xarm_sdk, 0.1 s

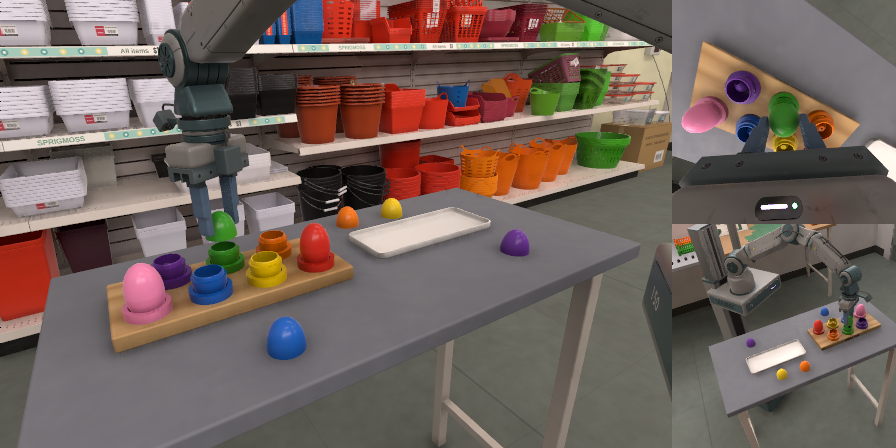R 715 4 97, 0 0 -100, 0 -100 0, 43. Base. Camera 291 424 304, 44 -82 -36, -89 -46 -4
arm.set_servo_cartesian([715.4, 4.3, 96.5, 179.8, 0.0, 0.1])
arm.set_gripper_position(334)
base.move(0.0, 0.0, 0.0)

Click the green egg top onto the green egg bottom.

arm.set_servo_cartesian([715.5, 4.4, 85.9, 179.8, 0.1, 0.1])
arm.set_gripper_position(256)
